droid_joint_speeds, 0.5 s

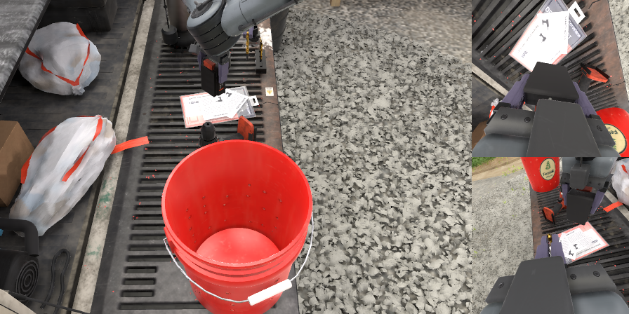R joints 54 69 -122 115 1 18 28, 243 -155 242, 6 86 -50, 100 -7 0, 9. L joints 58 6 -96 84 -80 -33 33, 357 -16 196, 4 5 -100, -71 70 0, 80. Torso joints 682. Base. Camera 284 1025 1069, 0 -62 -78, -100 1 -1

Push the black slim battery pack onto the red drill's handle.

[0.01, 0.01, 0.00, 0.00, -0.01, 0.01, 0.00, 1.00, 0.00, -0.01, 0.00, -0.01, 0.00, 0.00, -0.01, 0.25, 0.000, -0.210, 0.140, 0.004]
